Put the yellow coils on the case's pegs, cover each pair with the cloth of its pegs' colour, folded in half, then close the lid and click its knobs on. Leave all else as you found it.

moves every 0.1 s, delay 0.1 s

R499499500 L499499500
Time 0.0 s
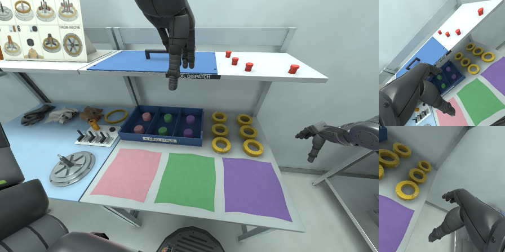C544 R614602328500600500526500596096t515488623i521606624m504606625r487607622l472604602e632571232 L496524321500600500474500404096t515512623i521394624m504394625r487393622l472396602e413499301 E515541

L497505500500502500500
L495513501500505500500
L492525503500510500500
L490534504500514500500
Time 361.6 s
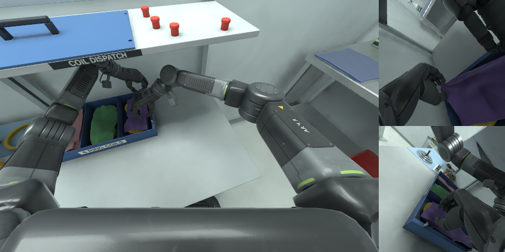C557 R448612341474596500408475470018t515530624i521564625m504563625r488562622l473565609e551567315 L435613384495598520405502469024t515473624i521434625m504434625r488433621l472432609e398581297 E500554

R491503501499512498500t500505499m500499500e497492501 L496505497501501496500
R490504501498514498500t502518494i500491497m500495498e495491501 L496506497501501495500
R489504501498514498500t500503499i500498499m500499499 L496506497500501495500
R489505501499514498500t501511496i500493498m500496499e493494500 L497505498501501495500
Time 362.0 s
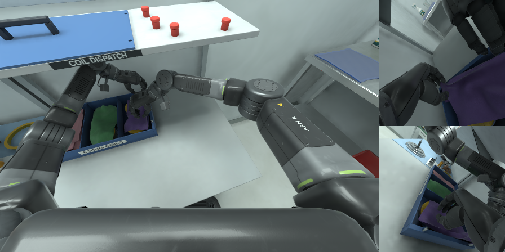C557 R444614342476597502403477488001t516542621i521556623m504559624r488561622l473563609e549563316 L433616384502598521405508470024t515473624i521434625m504434625r488433621l472432609e397583295 E500554

R490505502499514498500t499491503i500504502m500501501e493499499 L497506497501501495500
R490505501498514498500t500502500i499500500m500499500e491501499 L497506497501501495500
R489504501498514499500t499491503i500504501m500502501e489501499 L496505497501501495500
R489504501498514499500i500502501e488502498 L496506498501501495500
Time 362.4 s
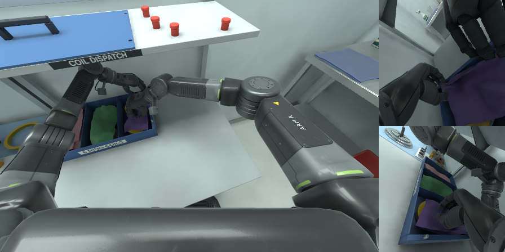C557 R440616343480598504402479507004t516539623i520558624m504559624r488561622l473563609e546563316 L432619383509597522405515472024t515473624i521434625m504434625r488433621l472432609e396585293 E500554

R490504501499514498500e487503498 L496506497501501495500
R491504501498514498500e487505497 L497506497501501496500
R492505501498513498500e488508497 L497506497501501496500
R491506501499508499500e487513495 L496505497501500496500
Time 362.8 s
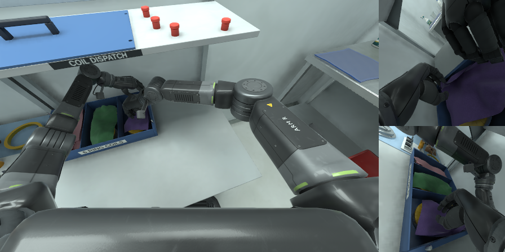C557 R436619344483598504405482525012t515533624i521560626m504560625r488561622l473563609e542565315 L430622383515596523406521473024t515473624i521434625m504434625r488433621l472432609e396587292 E500554

R491510500e486519493 L496506497501501496500
R491512500 L496505497502501496500
R493514500 L497506497502501496500
R496513500 L497505497501500497500
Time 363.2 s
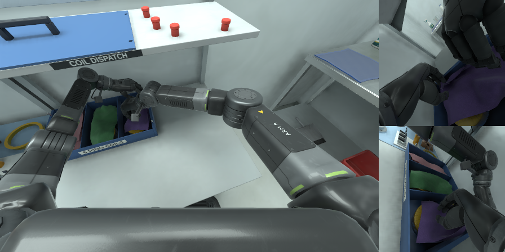C557 R432624345484599504406483528012t515533624i521560626m504560625r488561622l473563609e537571313 L429625382521595524407527474024t515473624i521434625m504434625r488433621l472432609e396589291 E500554

R499510499 L497503498501500497500
R501507499 L499502498
R501505499 L500501498501501499500
hold
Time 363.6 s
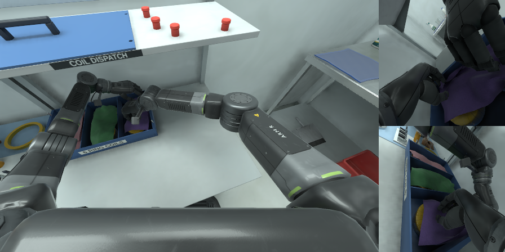C557 R432627345483599505406483528012t515533624i521560626m504560625r488561622l473563609e536573312 L428626381524594525408530475024t515473624i521434625m504434625r488433621l472432609e397590290 E500554

L500499498
hold
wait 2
Li500485500
Li500482500
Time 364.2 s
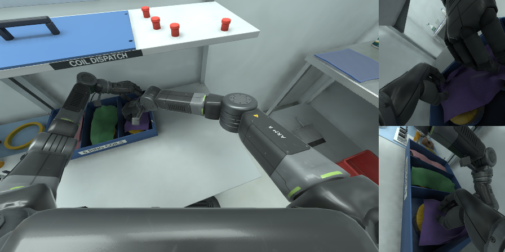C557 R432628345483599505406483528012t515533624i521560626m504560625r488561622l473563609e536573312 L427626381524594525408530475024t515473624i521434625m504434625r488433621l472432609e397590290 E500554

Li500483500
Li500492500
hold
hold
